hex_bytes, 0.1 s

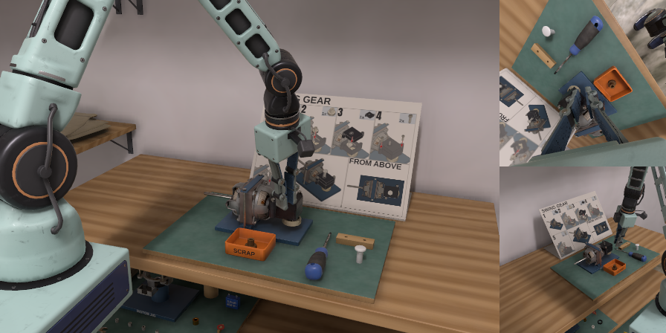R 76 403 936, 8 96 28, -73 25 -63, 13. Base. Camera 533, 0 34 94, 100 0 0

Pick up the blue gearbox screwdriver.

8C48308178A376897CE70800800800
